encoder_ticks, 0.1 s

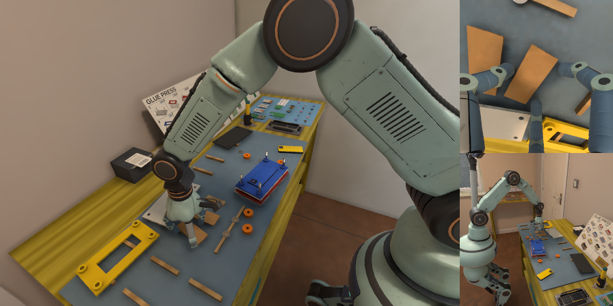R joints -14 33 100 -3 38 -63, 471 127 38, 0 0 -100, 18 98 0, 66, tips 0 -41 146, 36 20 147, -35 21 147. Torso joints 243. Base. Camera 160 396 575, 43 -70 -58, -87 -49 -5
1886,2422,3191,2010,2476,1331,66,0,-41,146,36,20,147,-35,21,147,243,0,0,2048

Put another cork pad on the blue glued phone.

1887,2435,3194,2008,2458,1331,66,0,-41,146,36,21,147,-35,20,147,243,0,0,2048
